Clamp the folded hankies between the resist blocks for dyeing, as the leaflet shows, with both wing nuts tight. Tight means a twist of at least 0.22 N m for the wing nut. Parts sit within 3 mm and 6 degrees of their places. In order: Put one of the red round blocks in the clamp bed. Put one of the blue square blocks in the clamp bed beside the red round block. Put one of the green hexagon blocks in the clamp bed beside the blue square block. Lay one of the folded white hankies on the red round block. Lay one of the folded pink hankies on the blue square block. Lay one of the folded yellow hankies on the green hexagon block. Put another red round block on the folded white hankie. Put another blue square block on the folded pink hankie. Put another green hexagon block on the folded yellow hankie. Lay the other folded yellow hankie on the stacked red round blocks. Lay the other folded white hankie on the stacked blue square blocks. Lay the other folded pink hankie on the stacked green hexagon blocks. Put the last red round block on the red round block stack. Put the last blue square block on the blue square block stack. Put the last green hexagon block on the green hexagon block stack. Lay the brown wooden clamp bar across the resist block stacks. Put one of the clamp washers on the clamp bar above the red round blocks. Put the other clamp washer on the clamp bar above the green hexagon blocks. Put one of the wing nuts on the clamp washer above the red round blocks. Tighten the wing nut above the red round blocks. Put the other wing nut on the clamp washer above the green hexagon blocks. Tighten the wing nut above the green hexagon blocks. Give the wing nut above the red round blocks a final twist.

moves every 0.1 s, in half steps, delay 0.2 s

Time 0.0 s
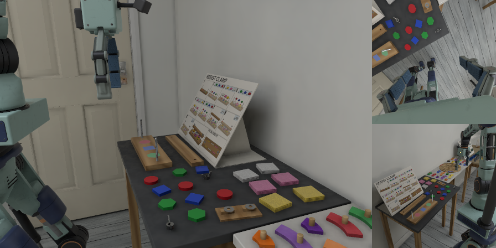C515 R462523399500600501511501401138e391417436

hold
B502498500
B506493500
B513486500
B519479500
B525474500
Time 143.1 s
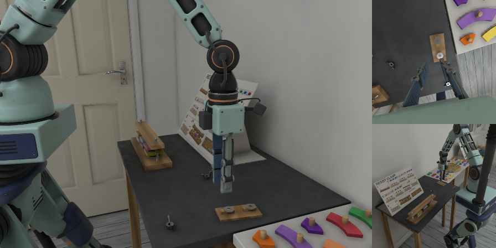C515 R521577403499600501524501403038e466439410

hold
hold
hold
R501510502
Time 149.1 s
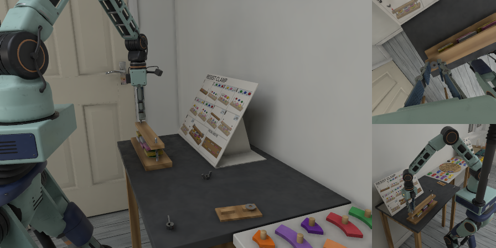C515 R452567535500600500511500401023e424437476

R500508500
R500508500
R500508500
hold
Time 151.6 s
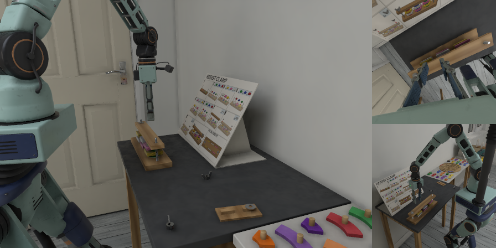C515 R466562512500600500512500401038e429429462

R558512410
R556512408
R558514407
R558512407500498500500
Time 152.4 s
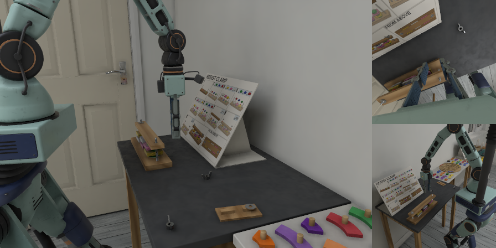C515 R491568472499600501514501401038e444428446

R556512408
R556512408
R556512408
R558512407
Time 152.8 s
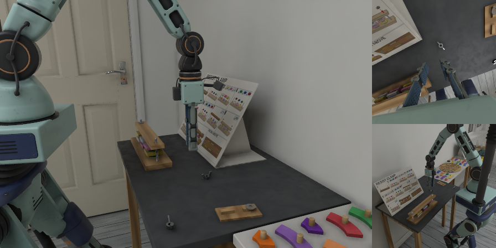C515 R504570452499600500515500401038e453431438

R558512410
R558512407499498498500
R558514407
R558514407
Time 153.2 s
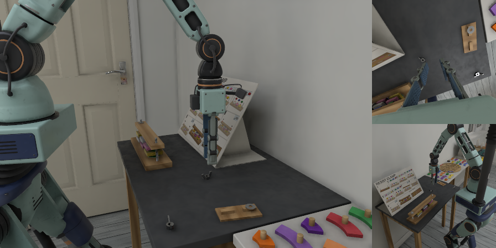C515 R517573433499600500515500401038e461435428

R558514410
R552514416
R546516428500498500500
R530518453
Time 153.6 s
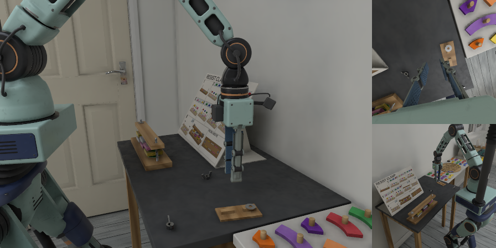C515 R529576413499600500516500401038e469442418

R517518475
R507512492
hold
hold
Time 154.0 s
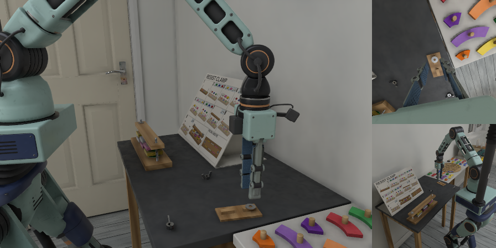C515 R537580402498600501517501401038e474449411

hold
hold
R500508500
R500518500
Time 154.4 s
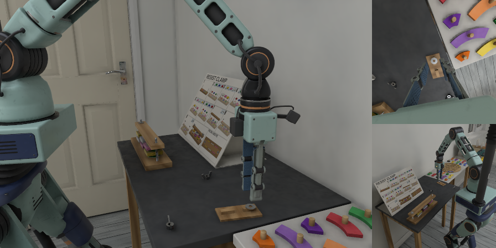C515 R537581401499600500517500401038e475449411

R500532500
R500538500500500497500
R500532500
R500520500
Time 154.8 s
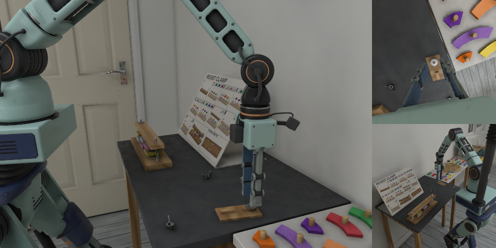C515 R537585401499600500517500401038e476452411

hold
R500504500
hold
R500500500500500500480
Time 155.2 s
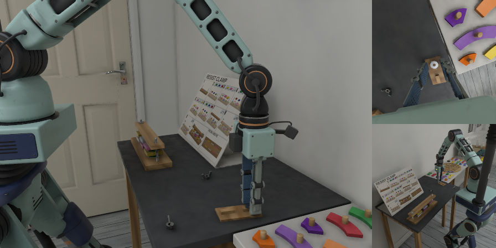C515 R537589401500600500517500401038e478454411

hold
hold
hold
hold
hold
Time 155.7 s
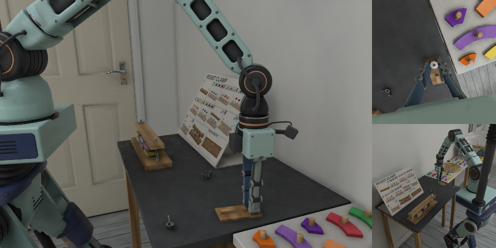C515 R537589401500600501517500401022e478454411

R500494500500500500495
R500480500
R490466510
R474452529
R458452554498502501500
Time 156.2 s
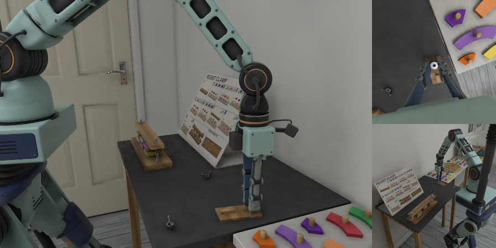C515 R537587401500600500517500401022e477453411

R443462575
R435474583501502502500
R432478586501502502500
R430478587501502502500
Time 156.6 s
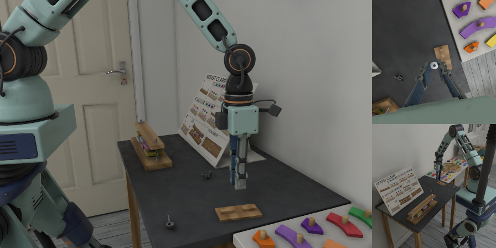C515 R528578412500600500516500401022e469442417

R430480587501502502500
R432480586501502502500
R433478587501502502500
R431478588501502502500
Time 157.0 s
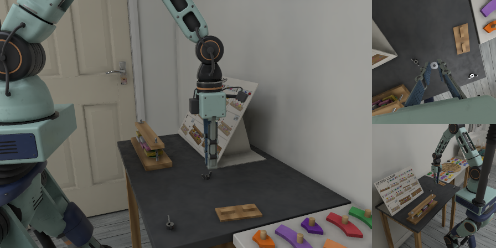C515 R513573430501600500514500401022e459433427

R432480586500502503500
R430480587501502502500
R433480587501502502500
R435480583501502502500
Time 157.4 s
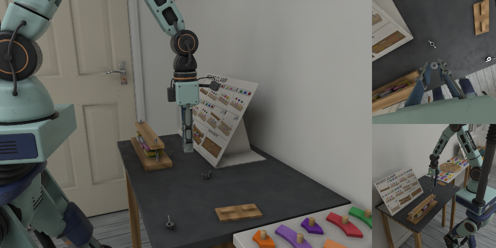C515 R498569449500600500513500401022e448427436

R438486578501502502500
R451496561501502502500
R470506537
R488510517
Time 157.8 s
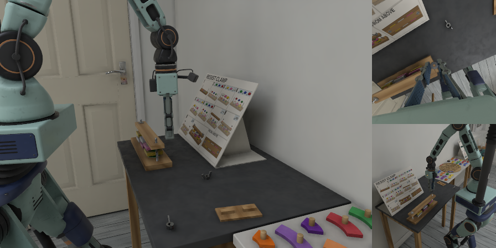C515 R483565467500600500511500401022e438423442

R496506505
hold
hold
R494502499498500511500
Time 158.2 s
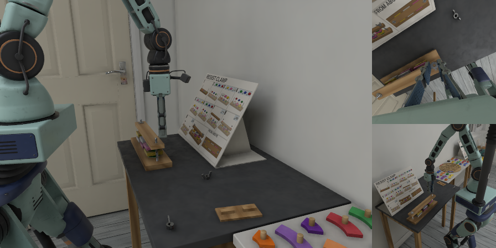C515 R479566472499600500511500401022e437424444

R486506498495502524500
R483508498497502530500
R483506498497500530500
R490506497
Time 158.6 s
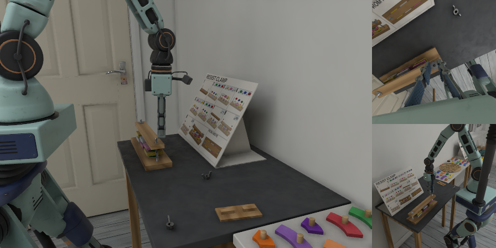C515 R478566472491600499510500400022e440425445

R497508500499500506500
R499508498
R500510500
R500508500
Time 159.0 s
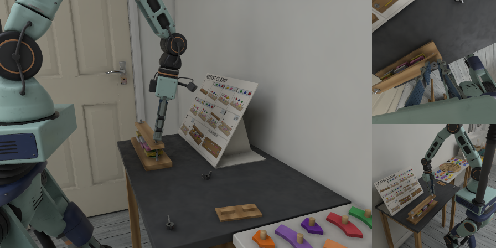C515 R476568472478597497510499401022e446429446

R500508500
hold
hold
hold
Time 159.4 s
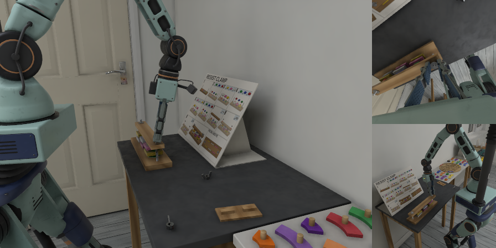C515 R475570472478597497510499400022e447430446

R502502499
R500504500
R500504500
R500502500500500500514
R500502500500500500511
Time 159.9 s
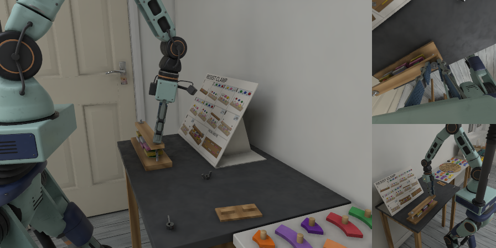C515 R475570472478597497510499400022e447430446

hold
hold
R500498500
R500488500
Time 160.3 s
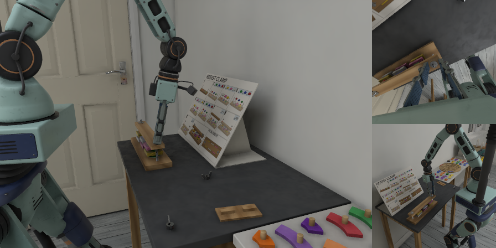C515 R475570471478597497510500400033e448430447

R502480499500502500521
R514476489498512497500
R529480479495522496500
R541494472496530495500e503502500
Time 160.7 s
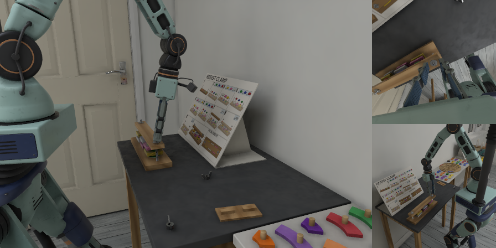C515 R476567471478598498508499400038e446429446

R549510469496534495500
R551518467495534494500
R552520466494536492500
R549520466496536491500
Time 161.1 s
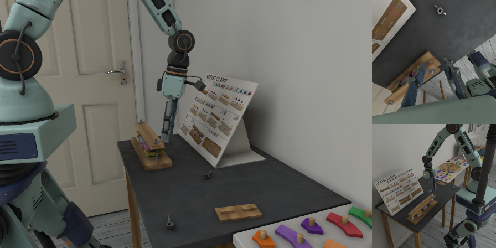C515 R485567465481598499485496401054e447429445

R551520467496534491500
R551522467496534491500
R549522469497534490500
R549520466497536490500
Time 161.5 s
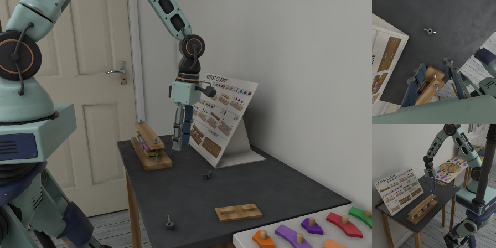C515 R496572458487599500460494409054e452432445

R548520467498536491500
R549524469497534490500
R546528471499532488500
R532526479500526490500
